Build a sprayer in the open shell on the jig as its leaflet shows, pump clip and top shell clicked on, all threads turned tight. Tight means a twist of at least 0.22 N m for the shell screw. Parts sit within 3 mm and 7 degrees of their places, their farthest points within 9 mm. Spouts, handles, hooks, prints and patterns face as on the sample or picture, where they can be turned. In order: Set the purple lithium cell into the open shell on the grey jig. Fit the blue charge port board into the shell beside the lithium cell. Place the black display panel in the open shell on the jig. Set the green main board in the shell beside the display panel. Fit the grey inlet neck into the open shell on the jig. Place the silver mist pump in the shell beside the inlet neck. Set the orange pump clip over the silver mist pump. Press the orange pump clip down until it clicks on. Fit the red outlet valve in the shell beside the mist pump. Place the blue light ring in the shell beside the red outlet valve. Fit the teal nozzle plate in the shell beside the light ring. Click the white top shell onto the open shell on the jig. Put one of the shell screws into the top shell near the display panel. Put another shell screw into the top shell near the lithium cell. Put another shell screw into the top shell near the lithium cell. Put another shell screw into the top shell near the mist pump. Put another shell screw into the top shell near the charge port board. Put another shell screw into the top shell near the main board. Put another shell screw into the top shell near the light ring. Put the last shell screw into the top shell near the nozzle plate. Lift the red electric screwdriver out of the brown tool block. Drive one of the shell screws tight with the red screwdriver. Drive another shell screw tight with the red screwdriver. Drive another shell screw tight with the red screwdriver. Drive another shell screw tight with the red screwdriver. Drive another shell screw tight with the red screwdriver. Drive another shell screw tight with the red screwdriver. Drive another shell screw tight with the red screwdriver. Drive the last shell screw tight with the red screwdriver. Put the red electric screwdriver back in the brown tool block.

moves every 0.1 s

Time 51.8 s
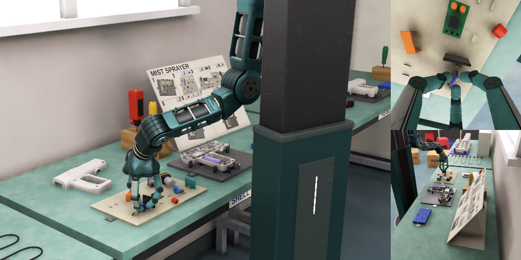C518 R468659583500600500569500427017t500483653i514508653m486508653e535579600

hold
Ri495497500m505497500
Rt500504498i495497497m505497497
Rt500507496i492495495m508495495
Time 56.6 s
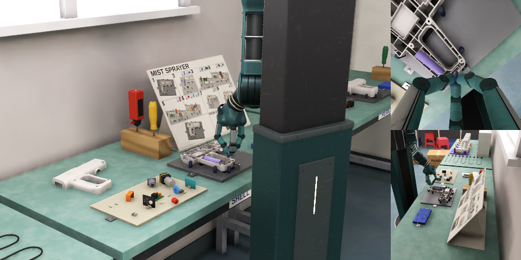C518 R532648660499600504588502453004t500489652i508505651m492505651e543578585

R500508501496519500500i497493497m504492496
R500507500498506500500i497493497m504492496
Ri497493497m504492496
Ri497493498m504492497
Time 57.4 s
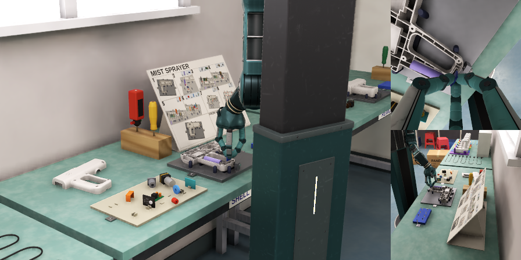C518 R532650660500600500579500438004t500489652i508505652m492505652e544578585

R500503501i497493497m504492496
R500503500499500500500i497493497m504492497
R500503500i497493497m504492497
Ri497493497m504492496
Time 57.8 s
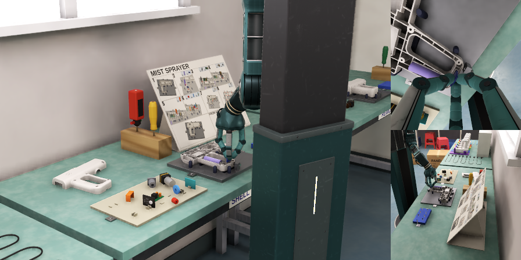C518 R532651661501600499579499438004t500489652i508505652m492505652e544578586

R500503500i497493497m504492496
R500504500i497493497m504492496
Ri497493497m504492497
Ri497493497m504492497
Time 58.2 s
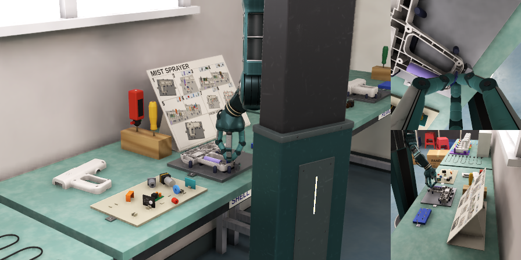C518 R532653661501600499579499438004t500489652i508505651m492505652e544578587

Ri497493497m504492496
Ri497493497m504492496
Ri497493497m504492496
R500502500i497493497m504492497
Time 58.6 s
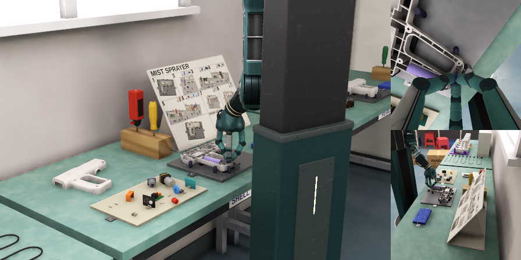C518 R532653661501600499579499438004t500489652i508505651m492505651e544578587

R500504500i497493497m504492497
R500504500i497493497m504492497
Ri497493497m504492496
Ri497493497m504492496
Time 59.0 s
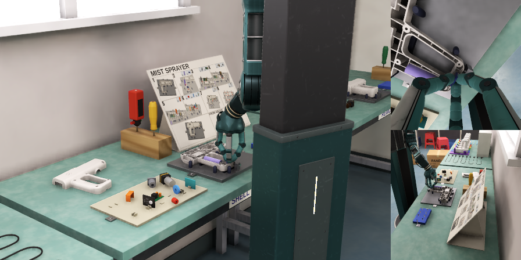C518 R532654661501600499579499438004t500489652i508505651m492505652e544578587

Ri497493497m504492496
Ri497493497m504492496
Rt500505497i499496498m502496498
Rt500499500i499500500m500500501
Ri501500500m499500500
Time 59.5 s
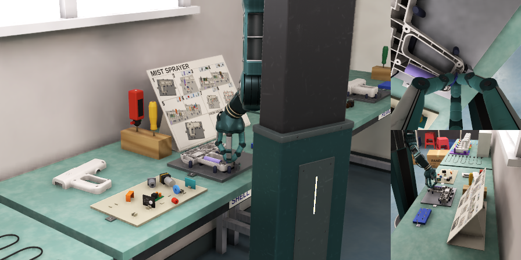C518 R532654661501600499579499438005t500488652i509505652m491505652e544578587

Rt500499500i502501500m499501500
Rt500499500i502501500m498501500
Rt500498500i503502500m497502500
Rt500497499
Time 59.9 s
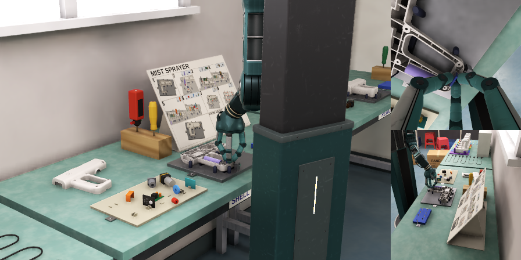C518 R532654661501600499579499438010t500485653i511506652m489506652e544578587

Rt500498500i503501500m497502500
hold
Ri502501501
R500498500
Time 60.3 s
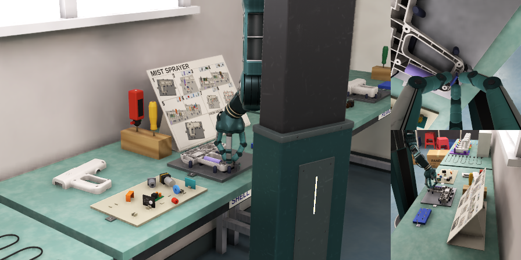C518 R532654661501600499579499438015t500483652i513508652m487508652e544578587

R500493500m499501501
R500487500
R500483500
R500485499
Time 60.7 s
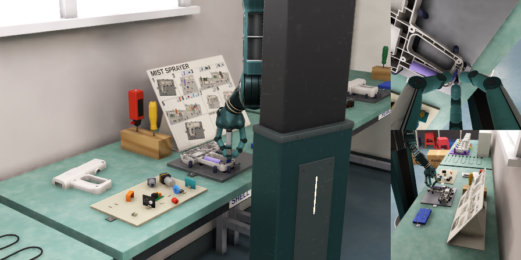C518 R532649661501600499579499438016t500483653i514508652m485508653e544578586

R500492500
hold
hold
hold
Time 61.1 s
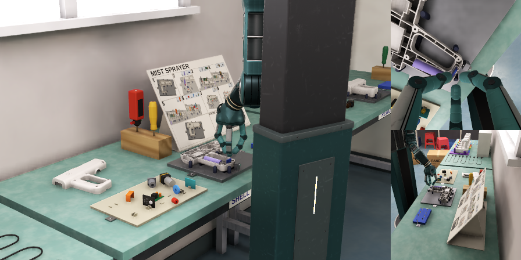C518 R532647661501600499579499438016t500483653i514508652m485508653e544578585

R494500493500481500500t500499500i501501500
R487500486500462500500
R481500480500450501500
R478500477500447501500
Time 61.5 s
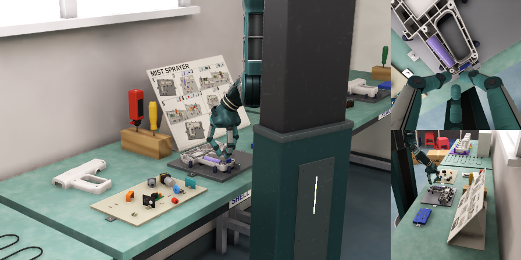C518 R526647654501600500599499486018t500482653i515509652m485508653e545578587

R474500473500446501500
R470500469499446501500
R465501463499449501500
R460501458499454501500
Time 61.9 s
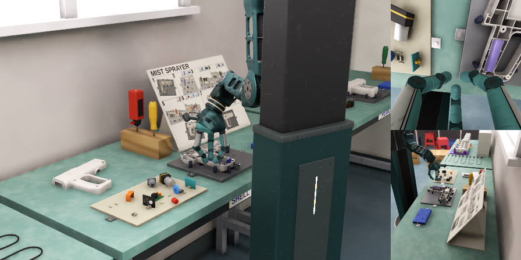C518 R514648641500600500583500556018t500482653i515509652m485508653e549578589

R458501454499463500500
R457500453500472500500
R456500453500482501500
R456500454499488501500
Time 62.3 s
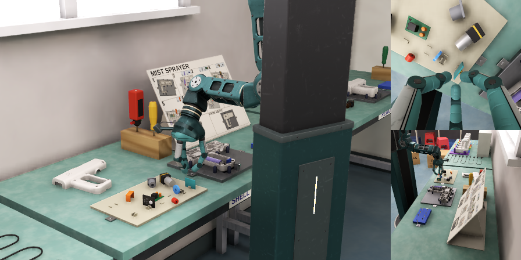C518 R497648622501600501557499582018t500482653i515509652m485508653e557578594

R456500454499494501500
R456501454499497501500
R459501456499499501500
R462500460
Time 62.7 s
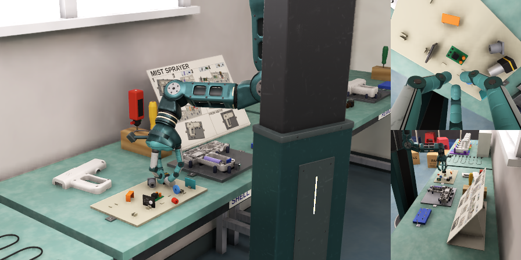C518 R480648603501600501552499585018t500482653i515509652m485508653e554579602

R470499468
R478499477
R489500488
hold
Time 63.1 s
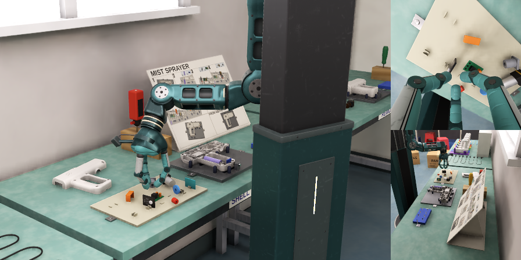C518 R473648595500600501553499585018t500482653i515509652m485508653e547580604

hold
hold
R499507497
R497515494500499500500
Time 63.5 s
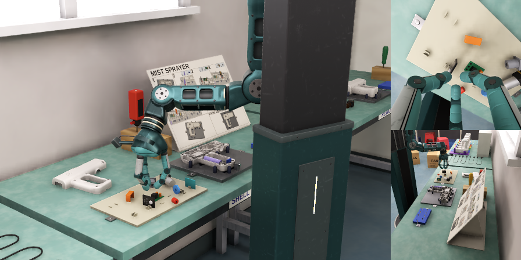C518 R473650594500600500553500585018t500482653i515509652m485508653e547580604

R498519495500498500500
R499518498
R500515500
R500510500
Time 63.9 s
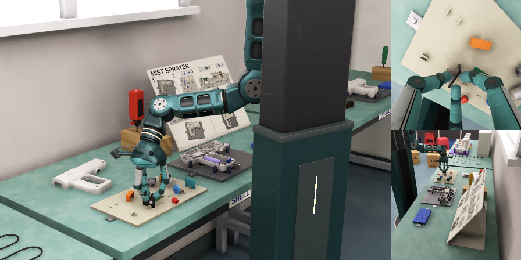C518 R472657594500600500551500586018t500482653i515509652m485508653e545580605

R500505500
hold
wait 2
Rt500505500i496497500m505497500
hold
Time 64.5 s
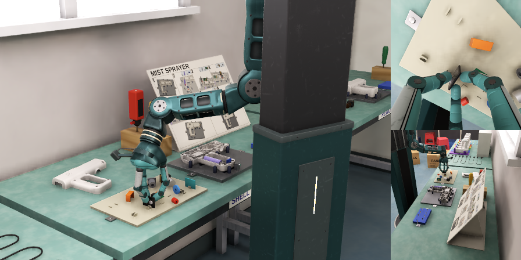C518 R472657593500600500552500586016t500484653i514508653m486508653e544580605

Rt500505500i495497500m505497500
Rt500502499i497499499m503498498
Rt500505498i494496497m507496496
Rt500508496i490494494m510494494
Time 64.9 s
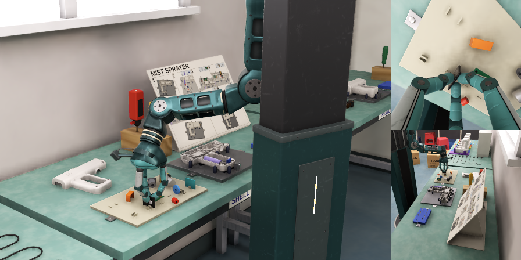C518 R472657593500600500552500586006t500487652i510506652m491505652e544580605

R500497500t500509495
R500492500m509495495
R502486505t500509496
R505482515500501500500m508495496
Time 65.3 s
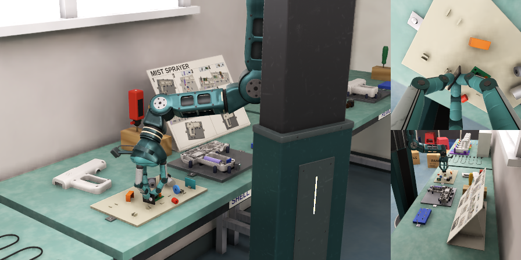C518 R472654594500600500552500586003t500488652i508504651m493504651e545580605

R510482529500503500500m507495496
R515487543500504500500
R518492552500505500500
R519495556500507499500
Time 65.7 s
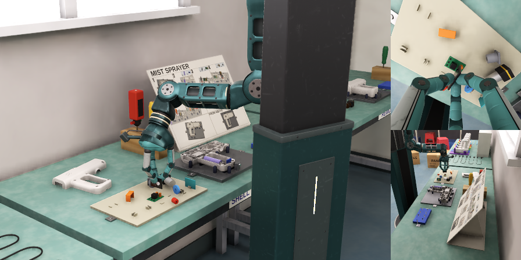C518 R477649610499600500556501583003t500488652i508504651m493504652e549580603

R519497557500508499500i494495496m507494495
R519497558501508499500i494495496m507494495
R519497558501507499500i494495496m507494495
R519497558501507499500i494495496m507494495
